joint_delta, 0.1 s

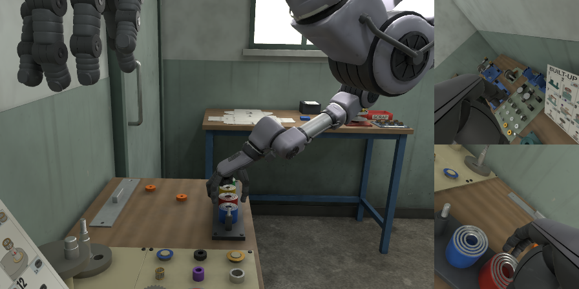R joints -41 9 111 -20 -37 44, 239 -350 48, 2 -1 -100, 92 -39 3, 69, tips 15 6 124, 24 90 125, 5 90 125, -12 41 60, -27 38 54. L joints 59 -7 79 144 110 -146, 679 185 465, 0 0 -100, -65 -76 0, 96, tips 15 12 123, 26 -105 124, 5 -106 125, -16 -106 122, -40 -102 103. Torso joints 603. Base. Camera 731 492 484, -45 -85 -27, -88 47 2

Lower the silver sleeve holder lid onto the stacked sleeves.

R500500500500500500502t500498500i500500500m500501500r500499505l500500504
